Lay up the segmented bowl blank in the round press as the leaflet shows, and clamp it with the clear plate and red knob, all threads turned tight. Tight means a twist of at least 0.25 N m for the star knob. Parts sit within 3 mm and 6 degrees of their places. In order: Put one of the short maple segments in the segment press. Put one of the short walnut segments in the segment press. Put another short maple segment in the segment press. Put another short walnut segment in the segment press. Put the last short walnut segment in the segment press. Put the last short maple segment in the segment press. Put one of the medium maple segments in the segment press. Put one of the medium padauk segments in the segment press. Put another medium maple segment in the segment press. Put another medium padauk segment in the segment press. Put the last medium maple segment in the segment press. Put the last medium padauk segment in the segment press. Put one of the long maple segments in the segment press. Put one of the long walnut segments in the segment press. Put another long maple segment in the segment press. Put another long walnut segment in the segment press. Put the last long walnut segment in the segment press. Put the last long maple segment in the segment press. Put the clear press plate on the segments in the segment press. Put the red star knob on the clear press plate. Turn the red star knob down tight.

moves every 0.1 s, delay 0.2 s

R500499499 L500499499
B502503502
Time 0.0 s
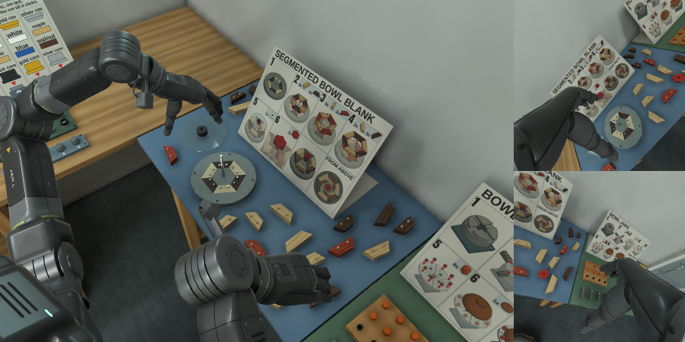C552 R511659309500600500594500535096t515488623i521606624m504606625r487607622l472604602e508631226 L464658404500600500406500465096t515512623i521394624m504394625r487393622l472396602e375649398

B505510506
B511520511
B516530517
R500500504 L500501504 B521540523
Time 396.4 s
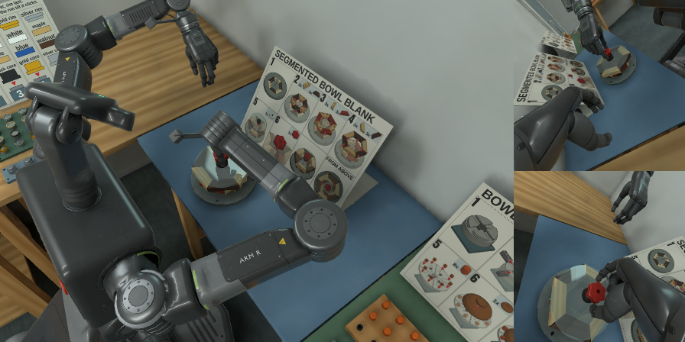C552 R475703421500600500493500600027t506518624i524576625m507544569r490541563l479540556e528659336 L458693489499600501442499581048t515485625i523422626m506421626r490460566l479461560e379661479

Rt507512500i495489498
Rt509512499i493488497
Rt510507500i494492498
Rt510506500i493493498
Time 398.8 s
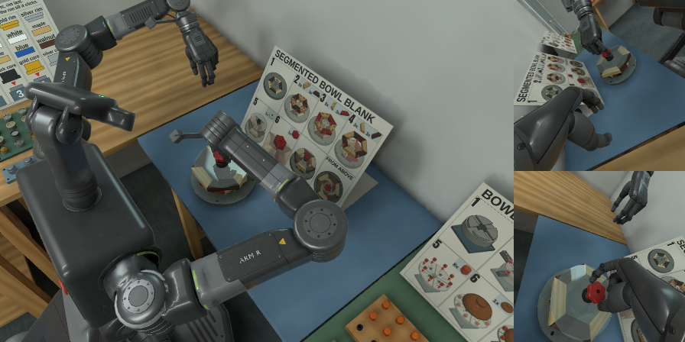C552 R475703421500600500493500600011t496528624i533565625m507544569r490541563l479540556e528659336 L458693489499600501442499581048t515485625i523422626m506421626r490460566l479461560e379661479

Rt512506499i492494497
Rt514506498i491494497
Rt515508498i491493497
Rt515509498i491491498
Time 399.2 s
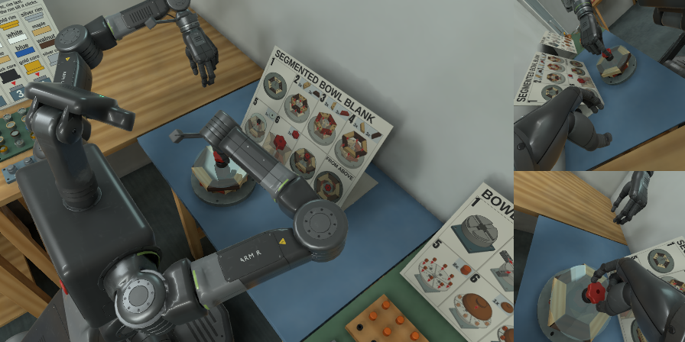C552 R475703421500600500493500600015t500526624i529568625m507544569r490541563l479540556e528659336 L458693489499600501442499581048t515485625i523422626m506421626r490460566l479461560e379661479

Rt513511498i492490498
Rt511512497
Rt505499500i496501500
Rt502496500i498503500
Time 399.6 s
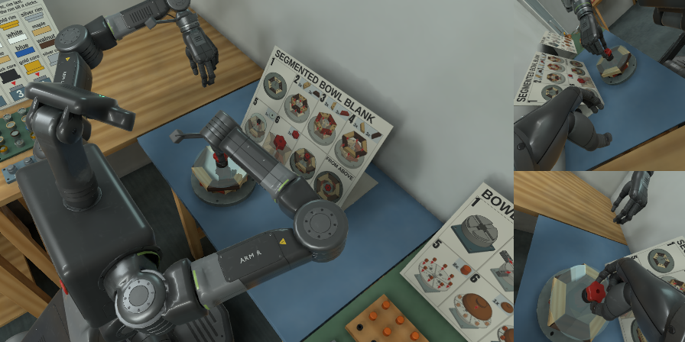C552 R476703421500600500493500600022t512521624i518572625m507544569r490541563l479540556e529659336 L458693489499600501442499581048t515485625i523422626m506421626r490460566l479461560e379661479

Rt501495500i499505500
Rt497497500i504503500
Rt488500500i512500500
Rt480505500i518495500
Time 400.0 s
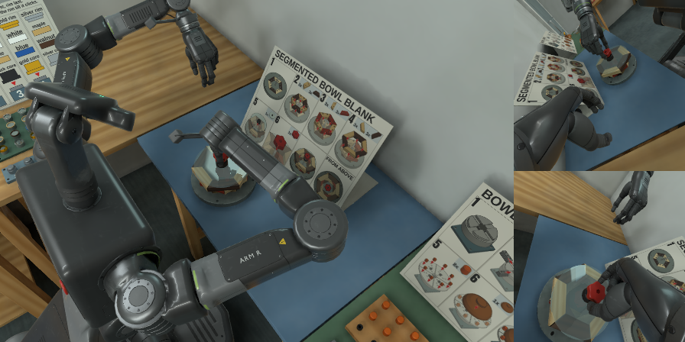C552 R475703421500600500493500600026t516519624i514575625m507544569r490541563l479540556e528659336 L458693489499600501442499581048t515485625i523422626m506421626r490460566l479461560e379661479

Rt481509500i518491500
Rt490510499i510491499
Rt500511500i500490499
Rt507512500i494488498
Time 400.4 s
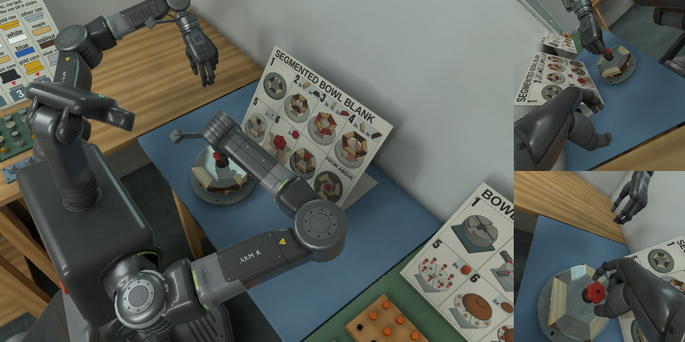C552 R475703421500600500493500600022t497521625i532572625m507544569r490541563l479540556e528659336 L458693489499600501442499581048t515485625i523422626m506421626r490460566l479461560e379661479

Rt508511499i493489498
Rt510507500i494492498
Rt510506500i493493498
Rt512506500i493494498
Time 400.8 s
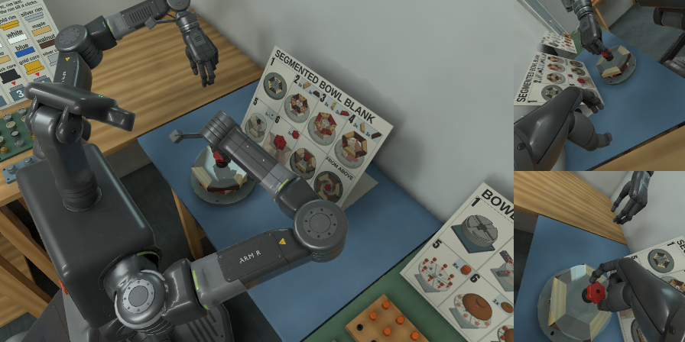C552 R475703421500600500493500600010t496529624i533564625m507544569r490541563l479540556e528659336 L458693489499600501442499581048t515485625i523422626m506421626r490460566l479461560e379661479

Rt513506499i491494498
Rt514507498i490494497
Rt515508497i491493497
Rt514510497i492491497
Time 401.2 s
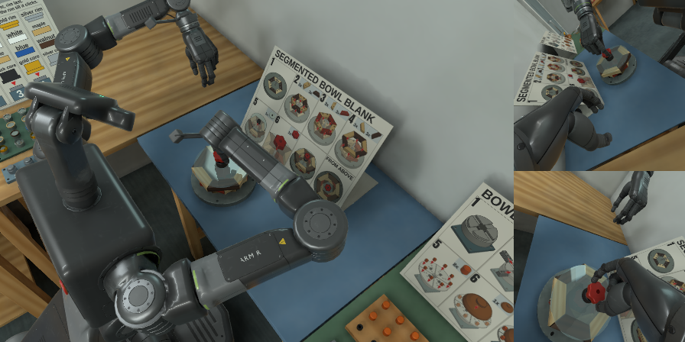C552 R475703421500600500493500600014t500526624i530567625m507544569r490541563l479540556e528659336 L458693489499600501442499581048t515485625i523422626m506421626r490460566l479461560e379661479

Rt512511497i494490498
hold
Rt504498500i497503500
R499499499t502495500i499505500
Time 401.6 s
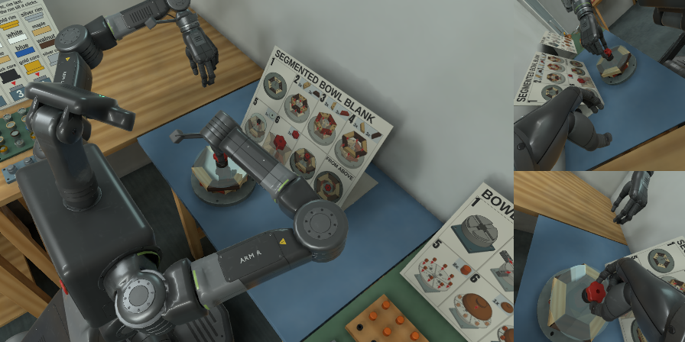C552 R476703421500600500493500600022t512521624i518572625m507544569r490541563l479540556e529659336 L458693489499600501442499581048t515485625i523422626m506421626r490460566l479461560e379661479

Rt499495500i501504500
Rt490498500i508502500
Rt482503500i516497500
Rt480508500i519492500
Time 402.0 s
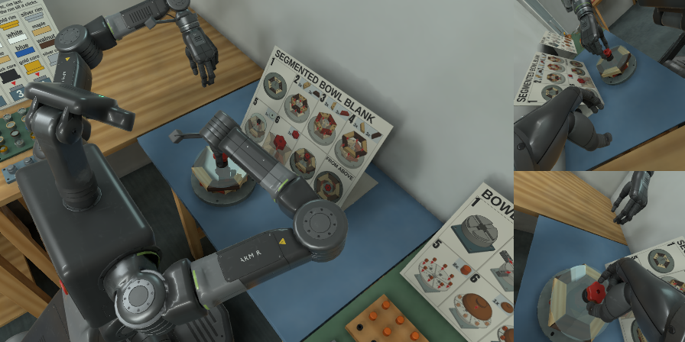C552 R475703421500600500493500600027t517518624i514576625m507544569r490541563l479540556e528659336 L458693489499600501442499581048t515485625i523422626m506421626r490460566l479461560e379661479

Rt486510500i513491500
Rt497510500i504490499
Rt505512500i496489499
Rt509512500i493488498
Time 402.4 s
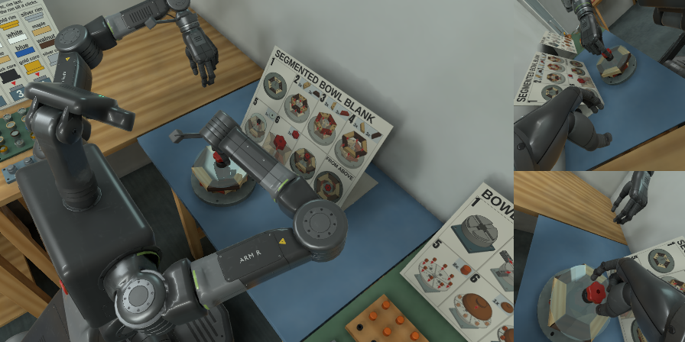C552 R475703421500600500493500600019t495523624i535570625m507544569r490541563l479540556e528659336 L458693489499600501442499581048t515485625i523422626m506421626r490460566l479461560e379661479

Rt510508500i494492498
Rt510507500i494493498
Rt511506499i493494497
Rt512506499i492494498
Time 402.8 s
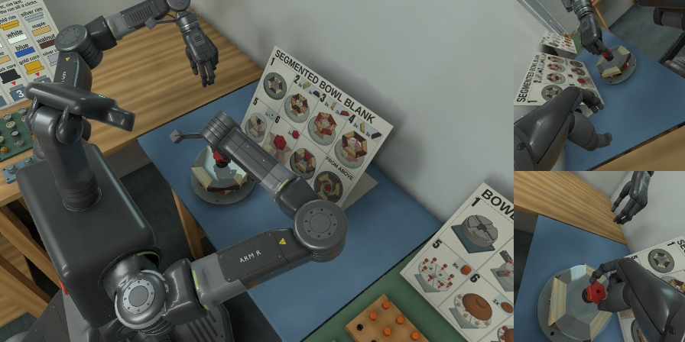C552 R475703421500600500493500600010t496529624i533564625m507544569r490541563l479540556e528659336 L458693489499600501442499581048t515485625i523422626m506421626r490460566l479461560e379661479

Rt514507498i491494497
Rt515508498i491494498
Rt514509498i491493498
Rt513511498i493491498
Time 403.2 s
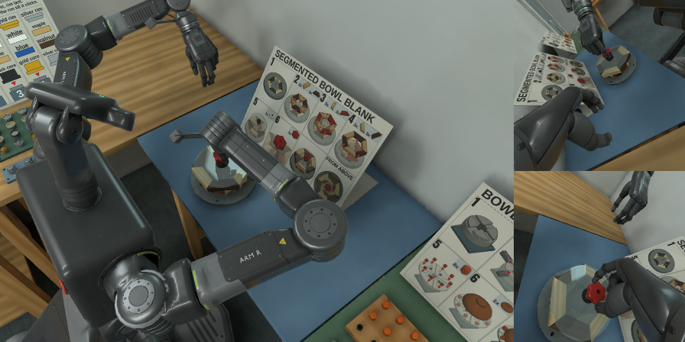C552 R475704421500600500493500600017t503524624i526568625m507544569r490541563l479540556e528659336 L458693489499600501442499581048t515485625i523422626m506421626r490460566l479461560e379661479

Rt510512497i495490498
Rt505499500i497502500
Rt503496499i498505500
Rt501495500i499505500
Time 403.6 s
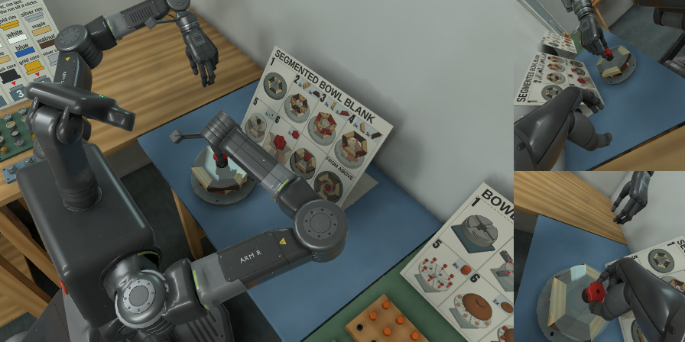C552 R476704421500600500493500600022t514521625i515572625m507544569r490541563l479540556e529659336 L458693489499600501442499581048t515485625i523422626m506421626r490460566l479461560e379661479

Rt495497500i505503500
Rt486501500i514499500
Rt480507500i519494500
Rt482509500i517492500
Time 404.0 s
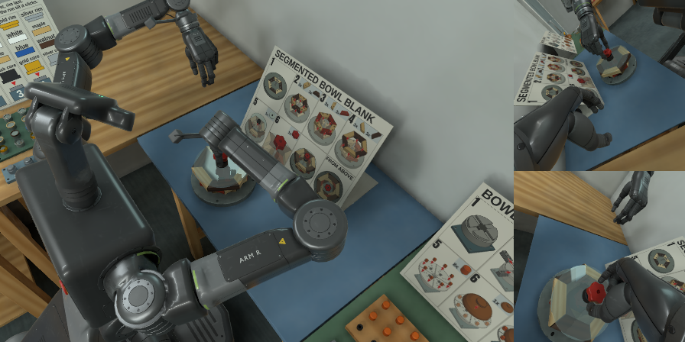C552 R475703421500600500493500600029t515516624i515577625m507544569r490541563l479540556e528659336 L457693489499600501442499581048t515485625i523422626m506421626r490460566l479461560e379661479

Rt492510500i508491500
Rt502511500i498490499
Rt508513500i493488498
Rt510509500i493491498
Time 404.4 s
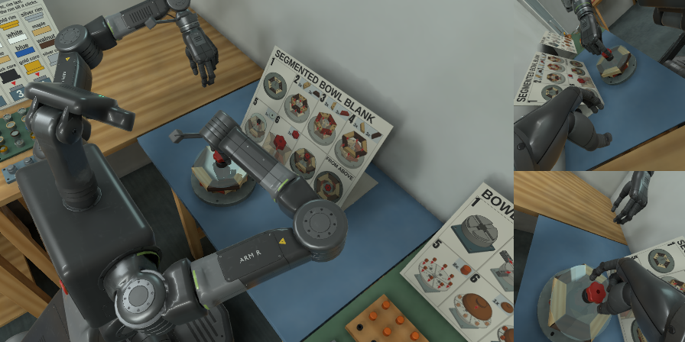C552 R475703421500600500493500600017t494524624i536569626m507544569r490541563l479540556e528659336 L458693489499600501442499581048t515485625i523422626m506421626r490460566l479461560e379661479

Rt510507500
Rt511507500i494493498
Rt512507499i493494497
Rt513507498i491494497
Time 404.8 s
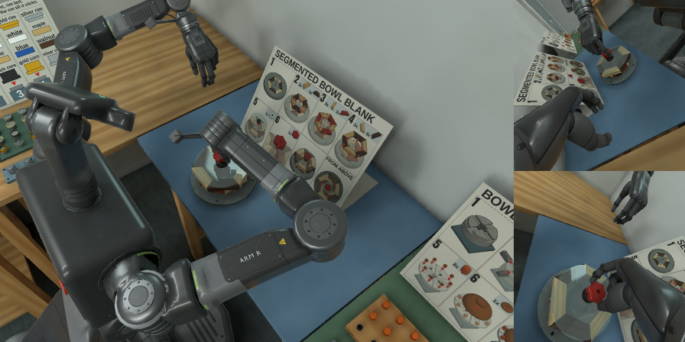C552 R475704421500600500493500600012t497528624i532565625m507544569r490541563l479540556e528659336 L458693489499600501442499581048t515485625i523422626m506421626r490460566l479461560e379661479

Rt514508498i490494497
Rt514509498i491493498
Rt513510498i492491498
Rt511511497i494490498
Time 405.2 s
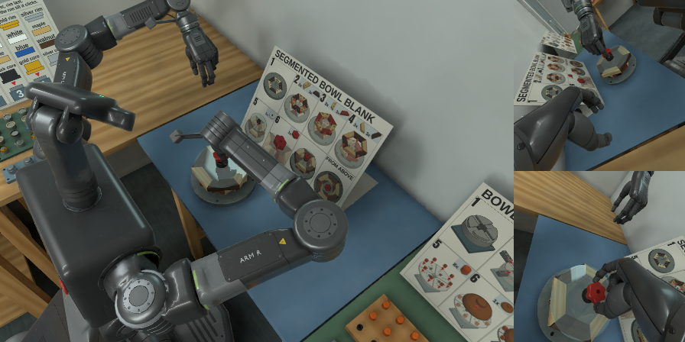C552 R475704421500600500493500600019t505523624i524570625m507544569r490541563l479540556e528659336 L458693489499600501442499581048t515485625i523422626m506421626r490460566l479461560e379661479

Rt506499499i496501500
Rt503497499i498504500
Rt502495500i499505500
Rt498497500i502504500
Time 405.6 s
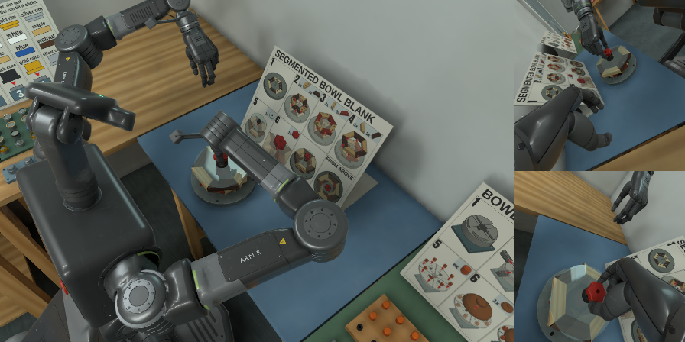C552 R475704421500600500493500600022t515521624i514572625m507544569r490541563l479540556e528659336 L458693489499600501442499581048t515485625i523422626m506421626r490460566l479461560e379661479

Rt489499500i510501500
Rt482504500i518496500
Rt480508500i519492500
Rt488510500i512491500
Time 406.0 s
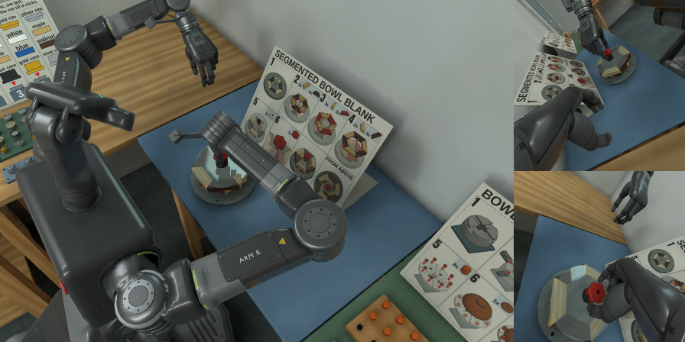C552 R475703421500600500493500600029t513517624i518577625m507544569r490541563l479540556e528659336 L457693489499600501442499581048t515485625i523422626m506421626r490460566l479461560e379661479

Rt498511500i502490499
Rt507513500i495488498
Rt509512499i493488497
Rt510508500i494492498
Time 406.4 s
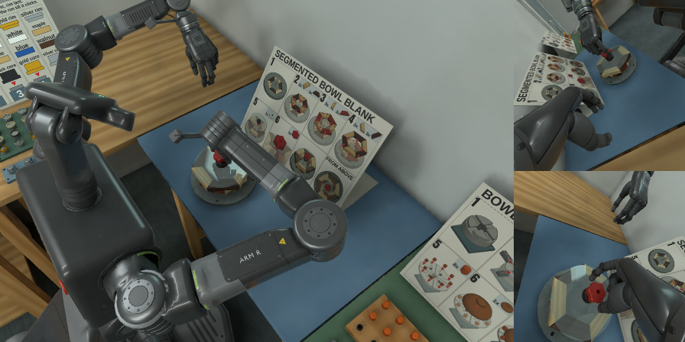C552 R475703421500600500493500600014t494526624i536567625m507544569r490541563l479540556e528659336 L458693489499600501442499581048t515485625i523422626m506421626r490460566l479461560e379661479

Rt510507500i493493498
Rt512506500i492494498
Rt513507499i491494498
Rt514507498i490494497
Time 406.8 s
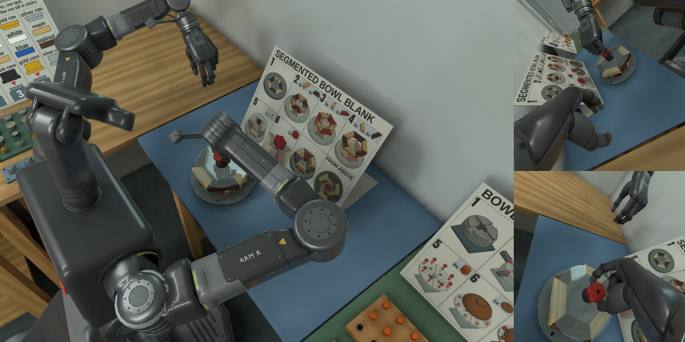C552 R475704421500600500493500600012t497527624i532565625m507544569r490541563l479540556e528659336 L458693489499600501442499581048t515485625i523422626m506421626r490460566l479461560e379661479

Rt515509497i491493497
Rt514510497i492491497
Rt512512498i493490498
hold
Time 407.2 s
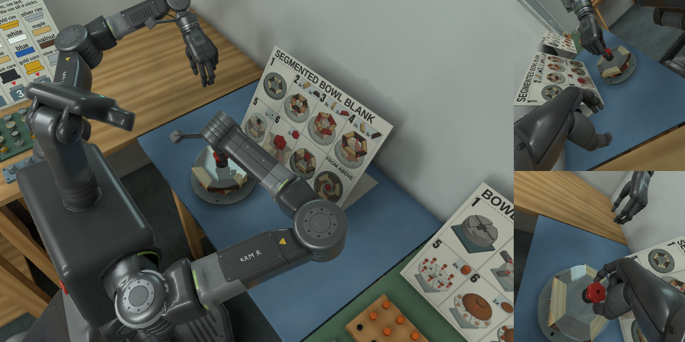C552 R475704421500600500493500600020t507522624i522571625m507544569r490541563l479540556e528659336 L458693489499600501442499581048t515485625i523422626m506421626r490460566l479461560e379661479

Rt504499500i497502500
Rt502496499i499505500
Rt500496499i500505500
Rt493498500i507503500
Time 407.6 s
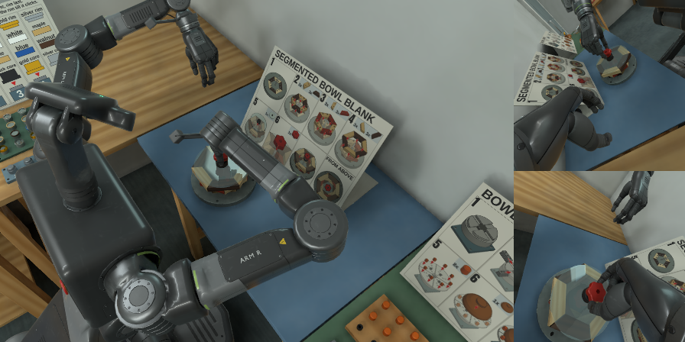C552 R475704421500600500493500600023t516520625i514573625m507544569r490541563l479540556e529659336 L458693489499600501442499581048t515485625i523422626m506421626r490460566l479461560e379661479

Rt484502500i515498500
Rt480507500i519493500
R500500498t485509500i515491500
Rt494510500i506491499
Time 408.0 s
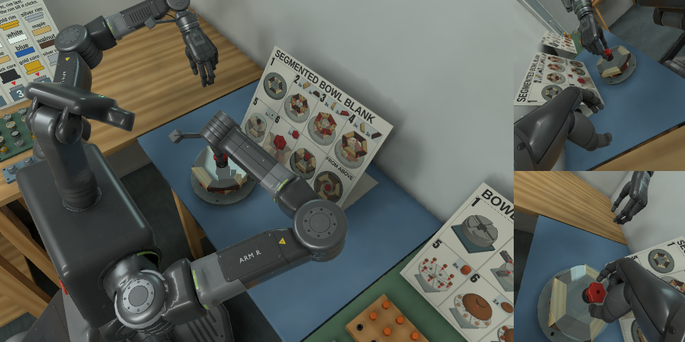C552 R475703421500600500493500600029t512517624i518577625m507544569r490541563l479540556e528659336 L457693489499600501442499581048t515485625i523422626m506421626r490460566l479461560e379661479

Rt503512500i497489499
Rt508513500i493488498
Rt510508500i494492498
Rt510507500i494493498
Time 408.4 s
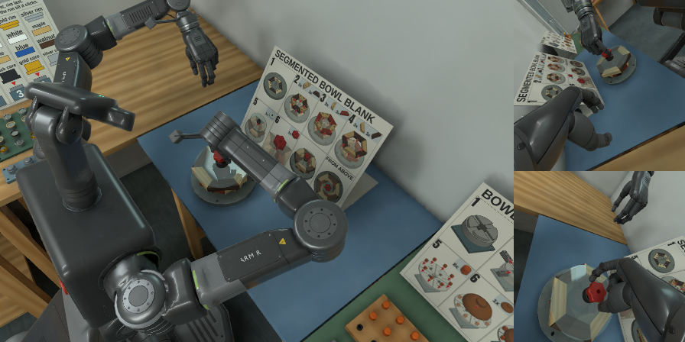C552 R475704421500600500493500600011t495528624i534565625m507544569r490541563l479540556e528659336 L458693489499600501442499581048t515485625i523422626m506421626r490460566l479461560e379661479

Rt511506500i493493498
Rt512506499i492494498
Rt513506498i491494497
Rt515508498i491493497
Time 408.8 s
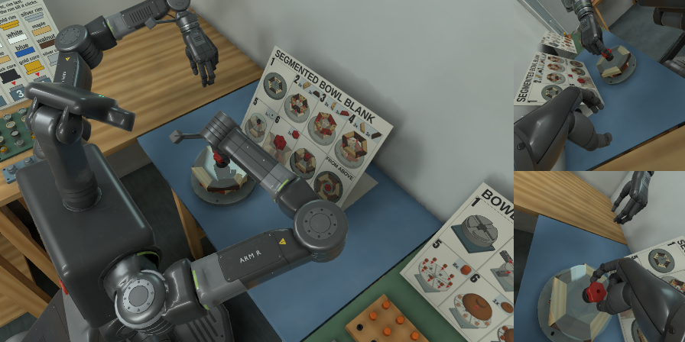C552 R475704421500600500493500600013t498527624i531566625m507544569r490541563l479540556e529659336 L458693489499600501442499581048t515485625i523422626m506421626r490460566l479461560e379661479

Rt514509498i491492498
Rt513511498i492491498
Rt511512497
Rt506500500i496501500
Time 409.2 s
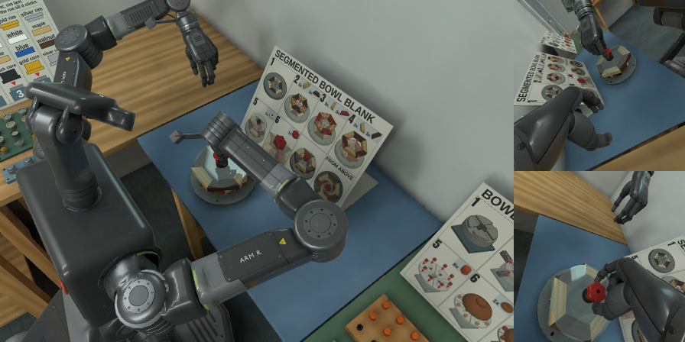C552 R475704421500600500493500600021t508522624i521571625m507544569r490541563l479540556e529659336 L458693489499600501442499581048t515485625i523422626m506421626r490460566l479461560e379661479

Rt503497500i498503500
Rt502495500i499504500
Rt496496500i503503500
R500499499t487500500i512500500
